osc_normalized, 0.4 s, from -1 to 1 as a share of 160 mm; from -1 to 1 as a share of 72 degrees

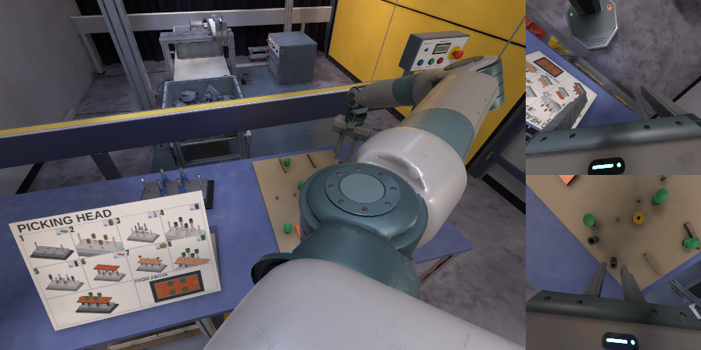R 150 -875 88, 0 0 -100, 99 -13 0, 34. L 498 155 366, 0 0 -100, 0 100 0, 128. Base. Head -62 45. Camera 91 -75 721, 33 -63 -70, -89 -46 0

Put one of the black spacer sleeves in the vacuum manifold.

[0.004, 0.008, -0.062, 0.000, 0.000, 0.003, 0.46, 0.000, 0.000, 0.000, 0.000, 0.000, 0.000, -1.00, 0.000, 0.000, 0.000, 0.000, 0.000]
